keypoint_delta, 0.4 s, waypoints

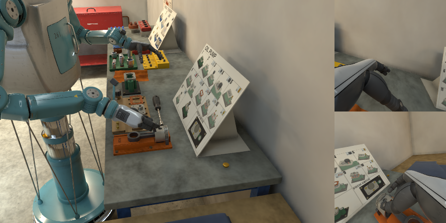R -56 498 782, 67 56 48, 58 0 -82, 18, tips 15 24 125, 16 70 125, 6 44 74. L -89 456 1330, 50 57 -65, -79 0 -62, 96, tips 15 12 123, 21 -106 124, 4 -106 125. Base. Camera 588, -1 50 86, 100 1 0

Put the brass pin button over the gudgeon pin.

R475478493498500504503500496t500499500i500500500m500500500 L500500500t500500500 B500500500
